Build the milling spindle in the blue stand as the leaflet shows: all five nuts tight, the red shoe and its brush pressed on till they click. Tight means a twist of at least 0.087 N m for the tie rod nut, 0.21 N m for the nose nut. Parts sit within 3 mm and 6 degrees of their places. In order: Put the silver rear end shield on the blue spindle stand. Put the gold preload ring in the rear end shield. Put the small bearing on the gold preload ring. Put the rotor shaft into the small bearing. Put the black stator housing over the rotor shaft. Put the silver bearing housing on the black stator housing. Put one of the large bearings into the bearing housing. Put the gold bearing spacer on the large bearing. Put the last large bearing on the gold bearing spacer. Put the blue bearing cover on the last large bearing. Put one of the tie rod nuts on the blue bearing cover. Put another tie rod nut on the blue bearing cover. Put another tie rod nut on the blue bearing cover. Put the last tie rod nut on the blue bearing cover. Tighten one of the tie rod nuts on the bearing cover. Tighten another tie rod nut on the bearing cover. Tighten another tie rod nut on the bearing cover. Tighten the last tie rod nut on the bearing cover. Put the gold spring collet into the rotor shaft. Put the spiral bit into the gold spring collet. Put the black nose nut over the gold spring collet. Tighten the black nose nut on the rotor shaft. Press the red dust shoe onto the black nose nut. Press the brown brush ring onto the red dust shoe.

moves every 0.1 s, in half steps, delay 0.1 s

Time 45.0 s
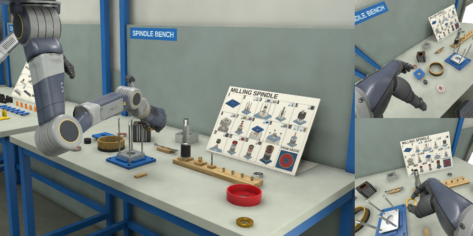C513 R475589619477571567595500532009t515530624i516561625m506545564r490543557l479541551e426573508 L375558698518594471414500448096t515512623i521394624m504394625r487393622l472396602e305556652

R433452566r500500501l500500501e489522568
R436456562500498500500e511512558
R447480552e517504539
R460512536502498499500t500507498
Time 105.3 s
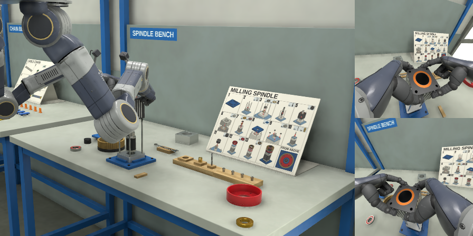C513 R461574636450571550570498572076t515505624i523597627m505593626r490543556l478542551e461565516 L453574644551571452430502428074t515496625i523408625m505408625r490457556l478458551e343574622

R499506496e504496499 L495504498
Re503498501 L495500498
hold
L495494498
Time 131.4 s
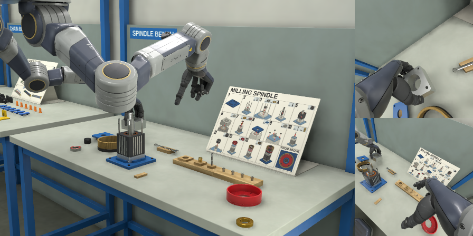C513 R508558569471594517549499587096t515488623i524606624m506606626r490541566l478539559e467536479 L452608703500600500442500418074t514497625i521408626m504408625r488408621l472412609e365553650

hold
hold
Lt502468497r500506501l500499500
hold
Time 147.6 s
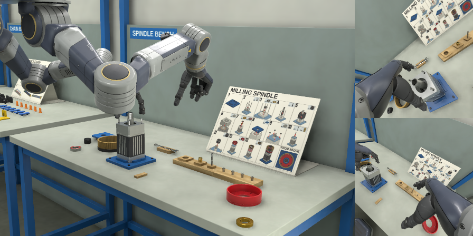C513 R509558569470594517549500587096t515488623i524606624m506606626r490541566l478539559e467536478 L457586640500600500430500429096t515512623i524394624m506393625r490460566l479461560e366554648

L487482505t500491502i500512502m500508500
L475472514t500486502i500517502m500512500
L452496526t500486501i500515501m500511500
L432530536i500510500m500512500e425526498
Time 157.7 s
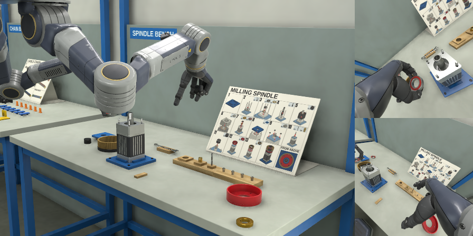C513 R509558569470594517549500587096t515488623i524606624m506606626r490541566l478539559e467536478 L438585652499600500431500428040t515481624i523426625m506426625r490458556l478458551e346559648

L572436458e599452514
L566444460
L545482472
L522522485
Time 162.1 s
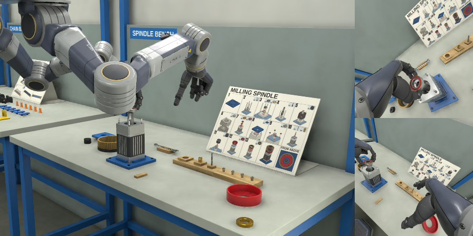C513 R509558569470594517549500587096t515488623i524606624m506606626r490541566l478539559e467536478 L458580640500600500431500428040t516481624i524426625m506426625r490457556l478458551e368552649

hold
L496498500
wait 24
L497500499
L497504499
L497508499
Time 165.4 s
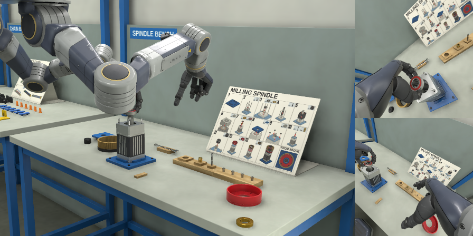C513 R509558569470594517549500587096t515488623i524606624m506606626r490541566l478539559e467536478 L457583640500600500431500428040t516481624i524426625m506426625r490457556l478458551e367554648

hold
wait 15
L496502501
L496514501e499500503
L496528500e496504500
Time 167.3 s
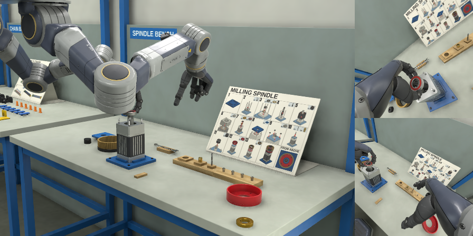C513 R509558569470594517549500587096t515488623i524606624m506606626r490541566l478539559e467536478 L457583640500600500431500428040t516481624i524426625m506426625r490457556l478458551e367554648

L496532500
L496530500
L496524500
L496518500t500491499i499505500m500505499
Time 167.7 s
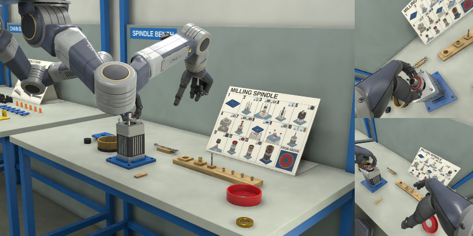C513 R509558569470594517549500587096t515488623i524606624m506606626r490541566l478539559e467536478 L457590640500600500431500428040t516481624i524426625m506426625r490457556l478458551e365556647

L496510500t500497500i500502500m500502500
Lt500501500i500499500m500499500
Lt500502500i500498500m500498500
Lt500503500i500496500m500496500
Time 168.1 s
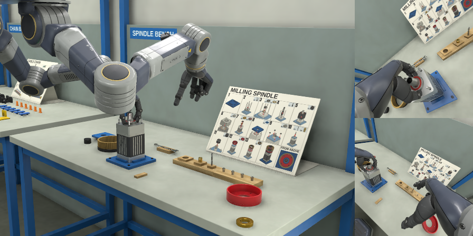C513 R509558568470594517549500587096t515488623i524606624m506606626r490541566l478539559e467536478 L457592640500600500431500428042t516482624i524426626m506426625r490457556l478458551e365557646

Lt500503500i500496500m500496500
Lt500503500
Lt500503500i500497500m500497500
L498500501
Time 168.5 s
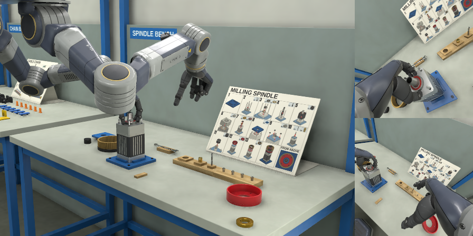C513 R509558568470594517549500587096t515488623i524606624m506606626r490541566l478539559e467536478 L457592640500600500431500428049t516485624i524422626m506422625r490457556l478458551e364557646

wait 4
Li500500499
L497498499
L497490499
L497482499t500499499
L496480500t500499500i500500501r500500503l500501501
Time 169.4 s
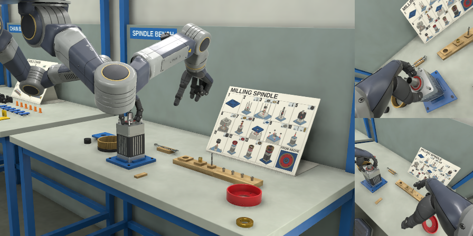C513 R509558569470594517549500587096t515488623i524606624m506606626r490541566l478539559e467536478 L457591640500600500431500428052t516487624i524421625m506420625r490457556l478458551e365556647

L496482500r500501504l501502505
Lr500504505l500502504
L497494499r500502505l501502504
Lt499499500i500501500m500501500r500501506l500501504
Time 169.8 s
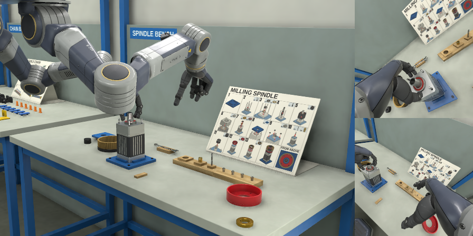C513 R509558568470594517549500587096t515488623i524606624m506606626r490541566l478539559e467536478 L457588640500600500431500428051t516486624i524421626m506420625r490460561l478460555e366555647

Lt499491500i500509500m500509500l501500504
Lt500497500i499502500m500501500
Lt500492499i499504499m500503499r500500498l501499499
Lt500496500i500505500m500505500r500500501l500500501
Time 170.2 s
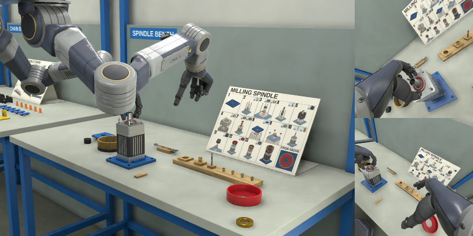C513 R509558569470594517549500587096t515488623i524606624m506606626r490541566l478539559e467536478 L457588640500600500431500428040t515481624i524426626m506425625r490460566l479461559e366555647

Li500505500m500505500r500500501
Lt500497500i500504500m500504500
Lt500499500i500501500
Lt500495499i500503499m500503499r500500498l500500498
Lt500499500i500501500m500501500r500500499l501500500
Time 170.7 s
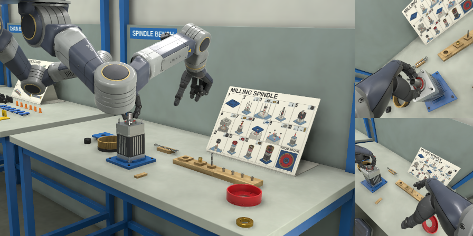C513 R509558569470594517549500587096t515488623i524606624m506606626r490541566l478539559e467536478 L457588640500600500431500428032t515476624i524431625m506429625r490460566l478461560e366555647

Lt500495500i500503500m500502500r500500498l501500499
Lt500500501i500499500m500500501r500500501l500500501
Lt500495499i500502499m500502499r500500499l500500499
L498502501t500502500i500498500m500500501r500500501l500500501
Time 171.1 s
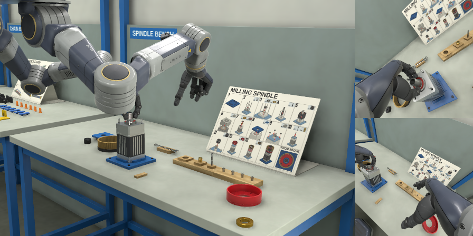C513 R509558569470594517549500587096t515488623i524606624m506606626r490541566l478539559e467536478 L457588640500600500431500428026t515473624i524433625m506431625r490460565l479461559e366555647

L498508501
L496510500m500499501
L496510500
L496510500
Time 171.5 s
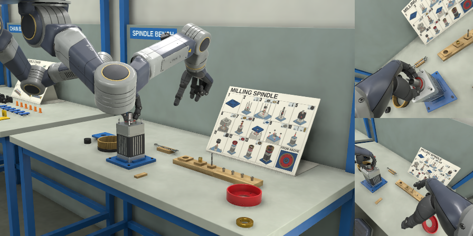C513 R509558569470594517549500587096t515488623i524606624m506606626r490541566l478539559e467536478 L457589640500600500431500428028t515474624i524431625m506431626r490460566l479461560e365556646

L496512500
L498508501
L498502501
L498498501500500500500
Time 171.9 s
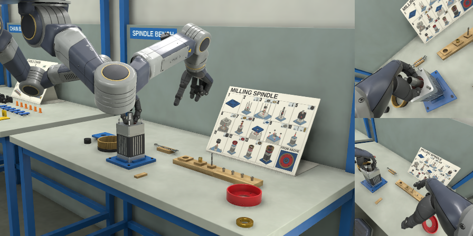C513 R509558568470594517549500587096t515488623i524606624m506606626r490541566l478539559e467536478 L457592640500600500431500428029t515475624i524431625m506431626r490460566l479461560e365557646

hold
hold
L496492500t500507500i500494500m500494499
L496484500t500508500i500493500m500493499
L497480499m500494500
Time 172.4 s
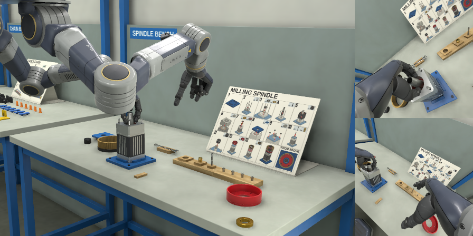C513 R509558569470594517549500587096t515488623i524606624m506606626r490541566l478539559e467536478 L457591640500600500431500428035t515478624i524428625m506428625r490460566l479461560e365556646

L497484499e507488508
L496490500
hold
hold
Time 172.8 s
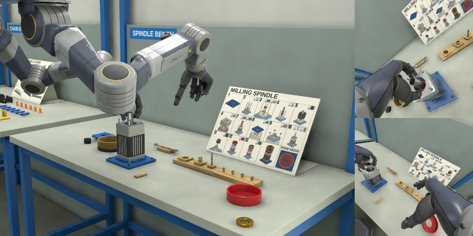C513 R509558569470594517549500587096t515488623i524606624m506606626r490541566l478539559e467536478 L457588640500600500431500428043t515482624i524424625m506424625r490460566l479461560e366555647

hold
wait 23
R505514485499504498500t500506502i500498501m500498500 L493476503
R517532470496508495500t500517502i500489501m500489499 L483454511
R526546456493512494500t500517502i500489501m500489500 L459454526495504498500
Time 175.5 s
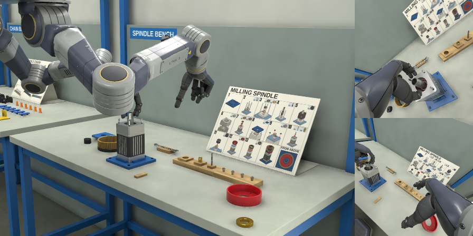C513 R510561566471594517551500586096t515490623i524604625m506605626r490541566l478539559e466537478 L456584640500600500431500428044t515482624i524424625m506424625r490460566l479461560e366555648

R532556448493514494500t500513500i500488500m501489500 L433464544492506495500e428508518
R533562445493514492500t500508500i500490500m501488500 L420470554491508493500e409514513
R535564444493514492500i500491500m500489500 L416474555491508493500e407514503
R538564441493514492500t501511499i500496500m500496499l501500500 L416474555491508493500
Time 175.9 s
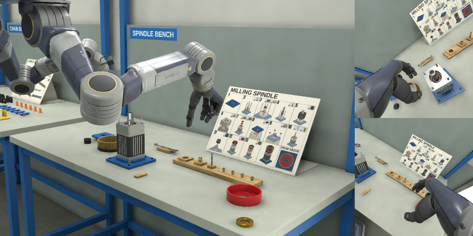C513 R519575554478597515561501580064t515508625i524587626m507587625r490541566l478539559e458543475 L440576651505600493427499432044t515482624i524424625m506424625r490460566l479461560e347557651

R540566440493516492500t500501500m500498500e476516494 L416474555492508495500
R540566440492516490500t500506500i500496500m500495500e479514495 L419474556492510495500
R538566441490516491500t500496500i500499500m500498500e483516500 L419474556492510495500
R536564442491516493500e486516503 L416474555491508493500
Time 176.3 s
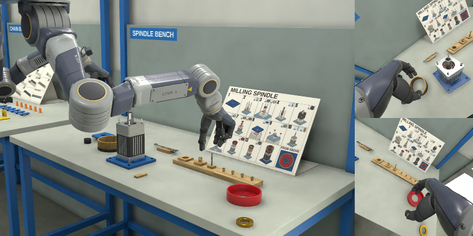C513 R529590540486598511570502572055t515513625i524583626m506583625r490541566l479539559e453546474 L423570663509599487422499437044t515482624i524424625m506424625r490460566l479461560e329559648

R538564441493516492500e489516506 L416474555491508493500
R538564441492514490500e491516510 L417474557492508495500
R538566441492514490500e495514510 L417476557492508495500
R538566443493516492500 L418476554491508493500
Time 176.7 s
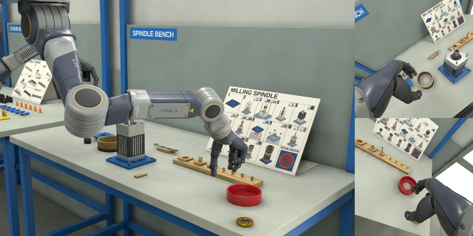C513 R537605527492599507577502563060t515510624i524584626m506584625r490541566l479539559e451550476 L405565675513597480418499442044t515482624i524424625m506424625r490460566l479461560e317557644

R538564443493516492500 L420474554491508493500
R537560445493514492500 L423476552492508495500
R532556449493514492500 L428478548492508496500
R526542460493512494500 L443482536494506496500
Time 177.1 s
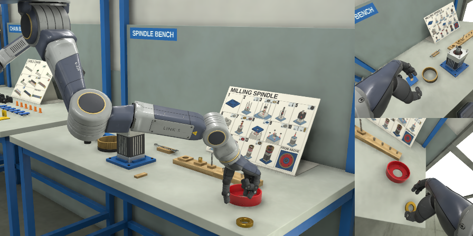C513 R545617516497600503583501555060t515510624i524584626m506584625r490541566l479539559e452552479 L391560685516595473415499447044t515482624i524424625m506424625r490460566l479461560e312555643

R518528474496508495500 L460488525497504497500
R508514486 L479494512
R500504496
R499498498499500498500
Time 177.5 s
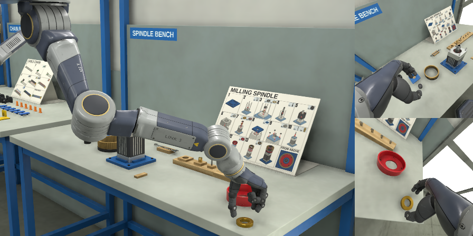C513 R549623512500600501586500551060t515510624i524584626m506584625r490541566l479539559e454553481 L384558690517594471414500449044t515482624i524424625m506424625r490460566l479461560e309553645

L497500499
R497502499
R497516499
R500530500497500499500
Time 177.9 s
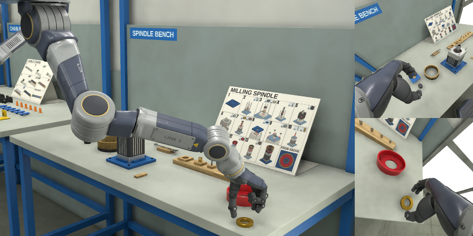C513 R549625511500600500586500551060t515510624i524584626m506584625r490541566l479539559e454554482 L384558690517594471414500449044t515482624i524424625m506424625r490460566l479461560e309553645

R500532500
R498526501
R497514499
hold
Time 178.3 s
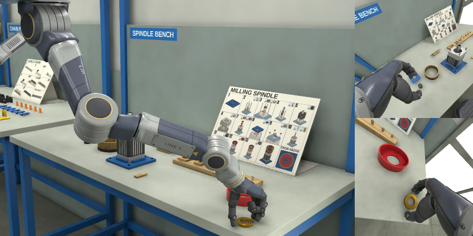C513 R549630512500600499586500551060t515510624i524584626m506584625r490541566l479539559e455555485 L384558690517594471414500449044t515482624i524424625m506424625r490460566l479461560e309553645

hold
Rt500504500i500496500m500496500
Rt500505500m500495500
Rt500505500i500496500m500495500
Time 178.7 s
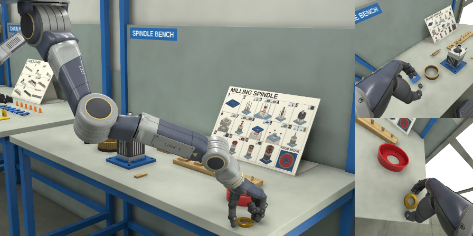C513 R549630511501600499586500551055t515512624i524583626m506581625r490541566l479539559e455555485 L384558690517594471414500449044t515482624i524424625m506424625r490460566l479461560e309553645

Rt500504500i500495500m500495500
Rt500504500i500495500m500495500
Rt500504500i500495500m500495500
Rt500504500i500495500m500495500
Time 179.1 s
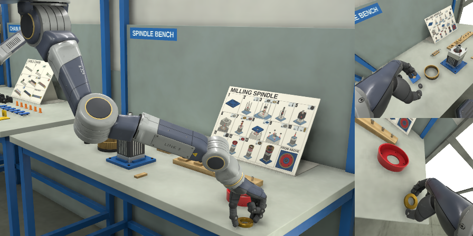C513 R549630511501600499586500551045t515517624i524578626m506575625r490541566l479539559e455555485 L384558690517594471414500449044t515482624i524424625m506424625r490460566l479461560e309553645

Rt500504500i500494500m500495500
Rt500499500i500494500m500501500
R497498499i500494500m500501500
R497482499t500504499i500498499m500498499e502490489
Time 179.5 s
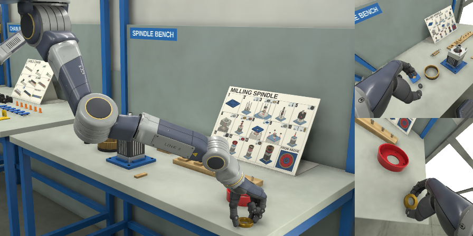C513 R549630511501600499586500551043t515516624i524573626m506575625r490541566l479539559e455555485 L384558690517594471414500449044t515482624i524424625m506424625r490460566l479461560e309553645

R499462498t501511499i499497499m500495499r500500498l500500498e500484478
R499440498t501513499i499496499m500493499r500500497
R496432501t500511499i499495500m500494499l500500497
R498438501t499499501i500499501m500499501r500500502l500500502
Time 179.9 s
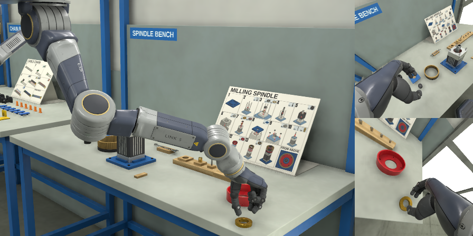C513 R549619511501600499586500551026t516528623i523568625m506568624r490541563l479540557e453552479 L384558690517594471414500449044t515482624i524424625m506424625r490460566l479461560e309553645

R498454501t499500501i501497501m500497501
R499474498t499501501i501496500m500497501
Rt500504500i500494499m500495500r500500501
Rt500505500i500493500m500495500
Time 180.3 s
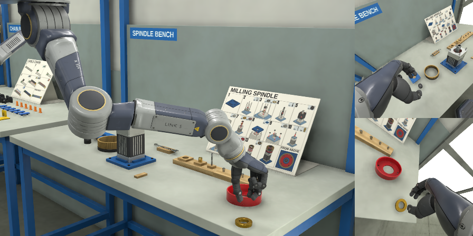C513 R549613511501600499586500551021t515529624i524564625m506565625r490541566l479539560e453550477 L384558690517594471414500449044t515482624i524424625m506424625r490460566l479461560e309553645

R498498501t500504500i500495500m500495500
Rt500504500i500495500m500495500
Rt500504500i500494500m500495500
Rt500504500i500495500m500495500
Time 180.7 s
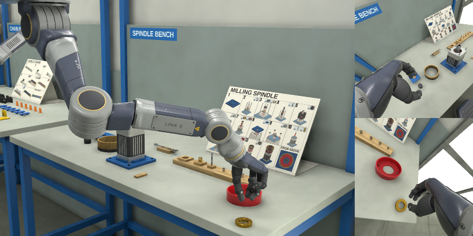C513 R549613512501600499586500551011t515533624i524559625m506559625r490541566l479539560e453550477 L384558690517594471414500449044t515482624i524424625m506424625r490460566l479461560e309553645

Rt500504500i500494500m500495500
Rt500505500i500495500m500495500
R497508499t500494500i500509500m500508500
R495528498t500484500i501519500m500518500
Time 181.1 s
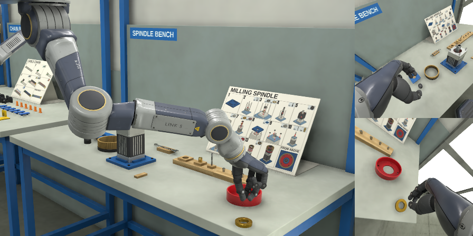C513 R549613512501600499586500551000t515538624i524552626m506553626r490541566l479539560e453550477 L384558690517594471414500449044t515482624i524424625m506424625r490460566l479461560e309553645

R492542496t500476500i501529500m500526500
R495544498t500477500i499520500m500522500e502508512
R497534499i499514500m500514500
R497516499i499506499
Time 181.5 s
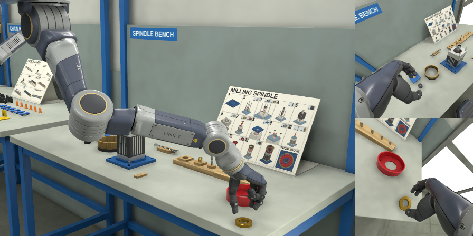C513 R548622511500600499586500551055t515512625i524581626m506582626r490541566l479539560e453553480 L384558690517594471414500449044t515482624i524424625m506424625r490460566l479461560e309552645

hold
hold
R497498499
R497506499
R498522501503500501500
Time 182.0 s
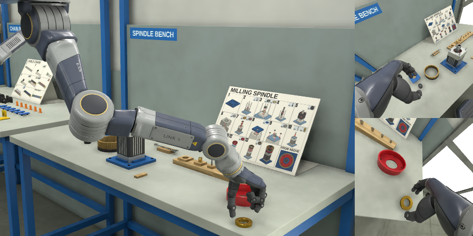C513 R548623511501600499586500551060t515509625i524584625m506584626r490541566l479539560e453553481 L384558690517594471414500449044t515482624i524424625m506424625r490460566l479461560e309553645

R500534500
R500532500
R497524499
hold
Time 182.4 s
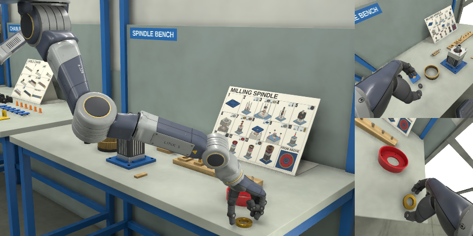C513 R548630511500600500586500551060t515509625i524584625m506584626r490541566l479539560e454555484 L384558690517594471414500449044t515482624i524424625m506424625r490460566l479461560e309553645

hold
hold
Rt500506500i500495500m500495500
hold
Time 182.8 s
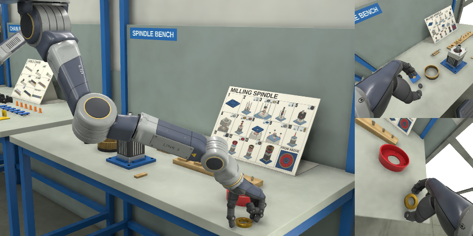C513 R548630511500600500586500551059t515510625i524583625m506584626r490541566l479539560e454555484 L384558690517594471414500449044t515482624i524424625m506424625r490460566l479461560e309553645

Rt500506500i500495500m500495500
Rt500504500i500495500m500495500
Rt500504500i500495500m500495500
Ri500495500m500495500
